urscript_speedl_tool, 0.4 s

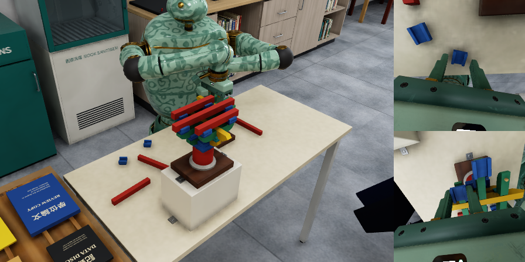R 87 649 1076, -1 100 0, -67 0 74, 28. L 81 807 1315, 0 100 0, -89 0 -45, 45. Base. Camera 1642, 2 57 82, 100 -3 0

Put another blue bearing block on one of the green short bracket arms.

speedl(in_tool([-0.002, 0.000, 0.021, 0.00, 0.00, 0.00]), a=5) # right
rq_move(254) # right
speedl(in_tool([0.003, 0.000, 0.042, 0.00, 0.00, 0.00]), a=5) # left
rq_move(151) # left
set_base([0.000, 0.000, 0.000])
